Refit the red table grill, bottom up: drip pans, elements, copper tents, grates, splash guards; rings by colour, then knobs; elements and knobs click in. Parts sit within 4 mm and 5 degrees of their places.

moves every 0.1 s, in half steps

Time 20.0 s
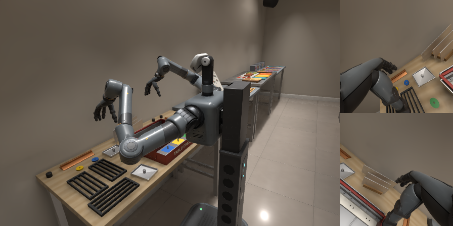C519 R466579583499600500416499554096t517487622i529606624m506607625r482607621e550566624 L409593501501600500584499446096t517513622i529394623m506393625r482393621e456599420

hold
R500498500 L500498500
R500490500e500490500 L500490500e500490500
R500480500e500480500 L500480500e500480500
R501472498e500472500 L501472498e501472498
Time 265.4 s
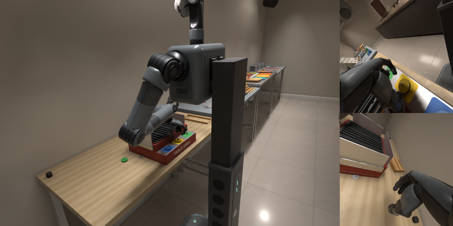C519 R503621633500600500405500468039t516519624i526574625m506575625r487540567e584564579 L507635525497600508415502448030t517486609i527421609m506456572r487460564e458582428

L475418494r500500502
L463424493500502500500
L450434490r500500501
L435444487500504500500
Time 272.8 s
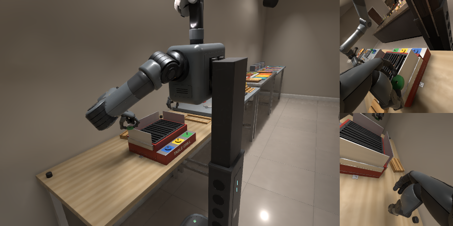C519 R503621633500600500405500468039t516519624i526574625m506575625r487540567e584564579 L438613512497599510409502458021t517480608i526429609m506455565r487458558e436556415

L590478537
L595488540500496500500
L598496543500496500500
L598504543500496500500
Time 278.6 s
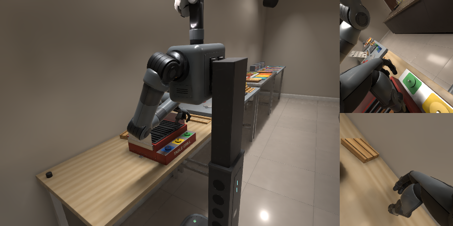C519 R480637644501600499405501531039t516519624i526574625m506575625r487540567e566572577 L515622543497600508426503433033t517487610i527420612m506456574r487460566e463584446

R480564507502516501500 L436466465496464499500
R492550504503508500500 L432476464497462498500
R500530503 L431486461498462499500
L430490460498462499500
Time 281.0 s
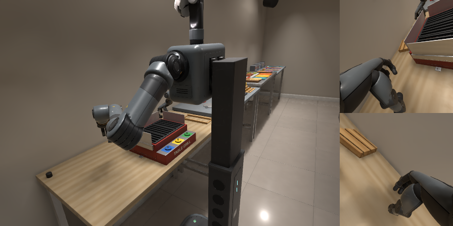C519 R478646644501600500407501536039t516519624i526574625m506575625r487540567e559574575 L413620487501600500532500405033t517487610i527420612m506456575r487460566e463562387

L497532498
L500510500
hold
hold
B504500500
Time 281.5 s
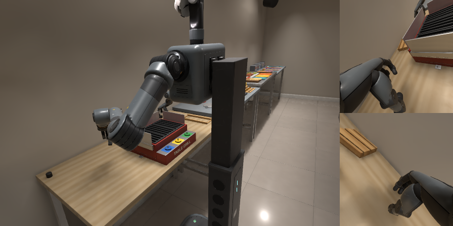C519 R478646644501600500407501536039t516519624i526574625m506575625r487540567e559574575 L413623487501600500532500405033t517487610i527420612m506456575r487460566e463563388

B516500500
B532500500
B545500500
L488508509 B551500501
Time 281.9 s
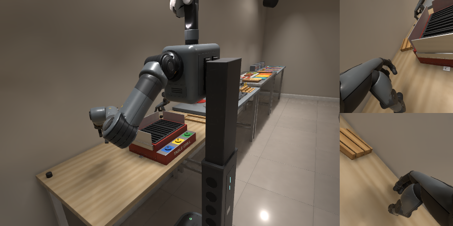C519 R470645651500600500407500536039t516519624i526574625m506575625r487540567e550574582 L404622494500600501532500405033t517487610i527420612m506456575r487460566e454563395

B550500501
B542500501
L508496493500500500500 B529500501
B513500500
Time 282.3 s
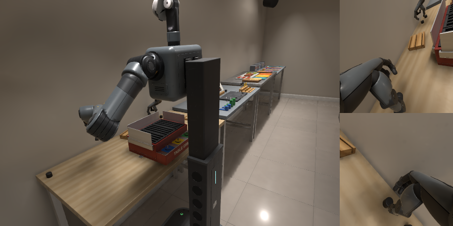C519 R454647662501600499407501536039t516519624i526574625m506575625r487540567e535574592 L388624505502600500532499405033t517487610i527420612m506456575r487460566e439563405

R509492494
hold
hold
hold
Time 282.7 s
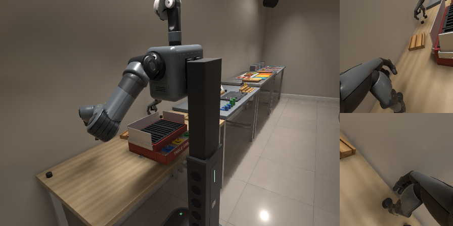C519 R454645662500600500407500536039t516519624i526574625m506575625r487540567e535574593 L389623504501600500532500405033t517487610i527420612m506456575r487460566e439563406

hold
hold
hold
hold
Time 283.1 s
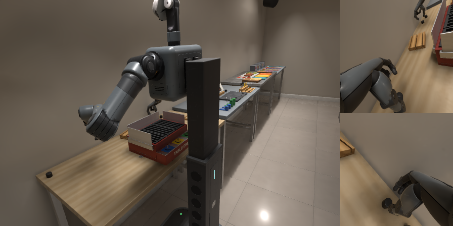C519 R453646663501600500407501536039t516519624i526574625m506575625r487540567e535574593 L388623505501600500532499405033t517487610i527420612m506456575r487460566e438563406

hold
R502518501
R502538501
R502544501
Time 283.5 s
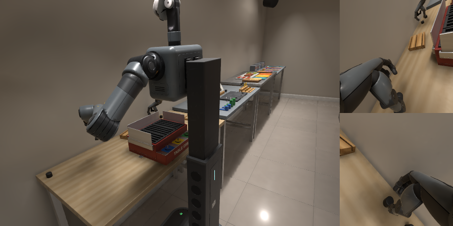C519 R454650663501600500407501536039t516519624i526574625m506575625r487540567e533574593 L388623505501600500532500405033t517487610i527420612m506456575r487460566e438563406

R502538501t501505500i500496500m500497500
R501530498t501507500i499494500m500495500
R501524498m500495500
Rt500506500i499494500m500495500
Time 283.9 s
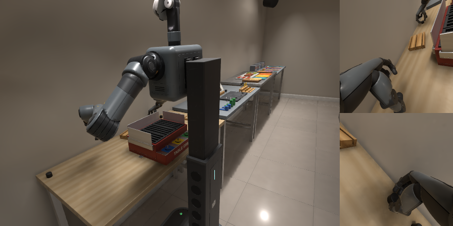C519 R454657663501600500407501536029t517525624i526569625m506571625r487540567e529574592 L388623505501600500532500405033t517487610i527420612m506456575r487460566e438563406

Rt500505500i499494500m500495500
Rt500505500i499494500m500495500
Rt500500499i500499500m500495500
Rt500506498i500496499m500498499
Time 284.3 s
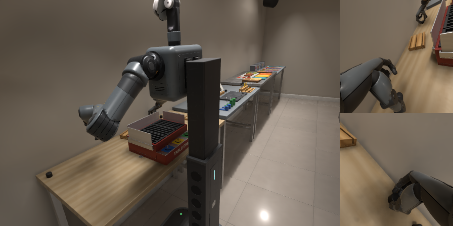C519 R454657663501600500407501536023t517526624i525566626m506566625r487540567e529574592 L388623505501600500532500405033t517487610i527420612m506456575r487460566e438563406

Rt501513497i500494498m500497498r500500498
R500502500t502517496i499492498m500495498r500500497
Rt502513497i499494498m500496498
Rm500495498r500500497
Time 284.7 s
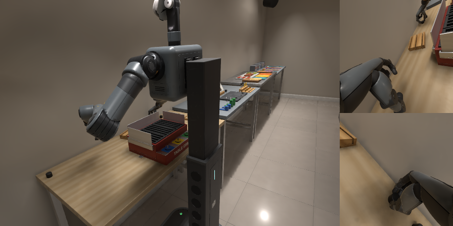C519 R454657663501600500407501536021t516528624i525565625m506566625r487540564e528574592 L388623505501600500532500405033t517487610i527420612m506456575r487460566e438563406

Ri499493498r500500497
Rt502513497r500500497
hold
Rr500500497
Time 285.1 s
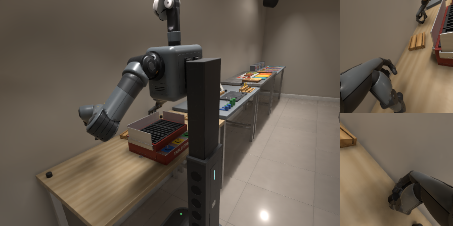C519 R454657663501600500407501536021t516528624i525565625m506566624r487540561e528574592 L388623505501600500532500405033t517487610i527420612m506456575r487460566e438563406

hold
Rr500501497
hold
hold
R499502502r500501499
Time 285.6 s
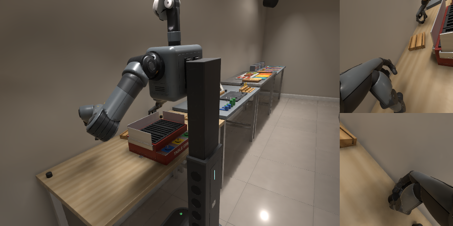C519 R454657663501600500407501536021t516528624i525565625m506566624r487541557e528574592 L388623505501600500532500405033t517487610i527420612m506456575r487460566e438563406

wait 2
Rt502515496i499491498m500494498r500501499
Rt502517495
Rr500501500 Lt500501501i500499502m500500501
Ri499491497 Lt500504506i500493507m500499511
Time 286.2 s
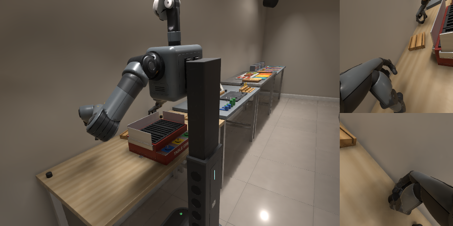C519 R454657663501600500407501536021t516529624i525565625m506566624r486543556e528574592 L388623505501600500532500405034t517488611i527419613m506456576r487460566e438563406

Rm500493497 Lt500513512i501484512m500488533
Lt500521511i502479510m500458546
Lt500519506i501484504m500444536
Lm500453517
